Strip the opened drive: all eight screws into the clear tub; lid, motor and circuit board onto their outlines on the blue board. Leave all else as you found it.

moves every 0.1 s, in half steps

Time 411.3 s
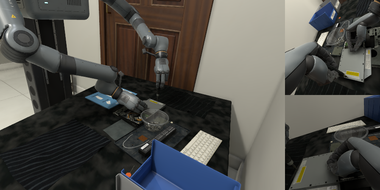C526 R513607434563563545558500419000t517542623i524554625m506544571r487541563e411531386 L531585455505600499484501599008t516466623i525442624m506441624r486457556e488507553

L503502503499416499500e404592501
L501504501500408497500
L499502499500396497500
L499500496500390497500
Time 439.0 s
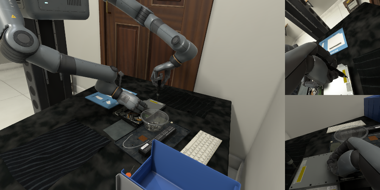C526 R513607434563563545558500419000t517542622i524554625m506544571r487541563e411531386 L533585456496600496594503467008t516466623i524442624m506441624r486457556e509507512

hold
hold
L500500500
hold
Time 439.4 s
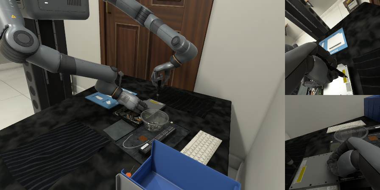C526 R513607434563563545558500419000t517542622i524554625m506544571r487541563e411531386 L533585456496600496594503467008t516466623i524442624m506441624r486457556e508507512

hold
L500502500
L500504500
hold
L500502500
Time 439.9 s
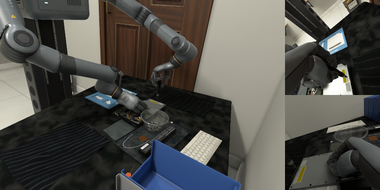C526 R513607434563563545558500419000t517542622i524554625m506544571r487541563e411531386 L533586456496600496594503467008t516466623i524442624m506441624r486457556e508507512

hold
Lt506465483i499518492
L500502500500498500500
L500502500500482500500
L499502501500458500500
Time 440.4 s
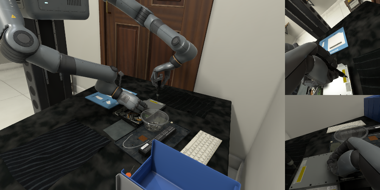C526 R513607434563563545558500419000t517542622i524554625m506544571r487541563e411531386 L533586456496600496596503472008t517466623i525442624m506441624r486457556e508507512

L497502503500428500500e491498555
L496502504500402500500
Rt499500500 L497502503500392500500
L496500501500388500500
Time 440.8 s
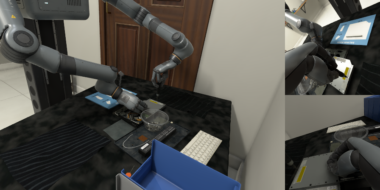C526 R513607434563563545558500419000t517543622i524554625m506544571r487541563e411531386 L532586456500600495593502537008t517466623i525442624m506441624r486457556e504507528

L496500499500388500500
L494500497499390499500e457478589
L496500496500398497500
L494500494501406499500e462484558
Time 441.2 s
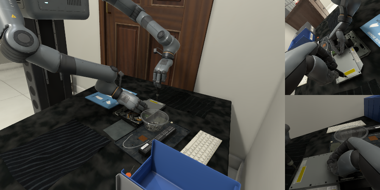C526 R513607434563563545558500419000t517542623i524554625m506544571r487541563e411531386 L531585455504600497537501593008t517466623i525442624m506441624r486457556e496503546

L499502496499414499500e454510544
L503500500497418497500
L504500501499418499500e421568521
L504502501499414499500
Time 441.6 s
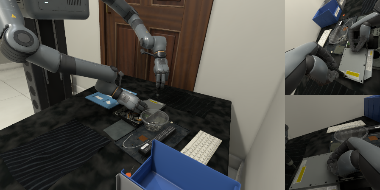C526 R513607434563563545558500419000t517542623i524554625m506544571r487541563e411531386 L531585455505600499476502597008t517466623i525442624m506441624r486457556e483510554

L503502503500406497500
L499502499500396497500
L499502496503388497500
L500502494503386497500
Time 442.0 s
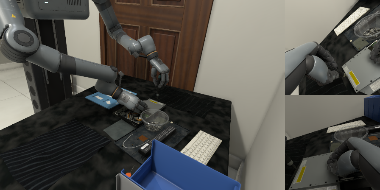C526 R513607434563563545558500419000t517542623i524554625m506544571r487541563e411531386 L532585455504600502416502554008t517466623i525442624m506441624r486457556e460534542

L501502496503388497500
L501504499503390497500
L500504497503394500500e503526391
L500504497503400500500e542508418
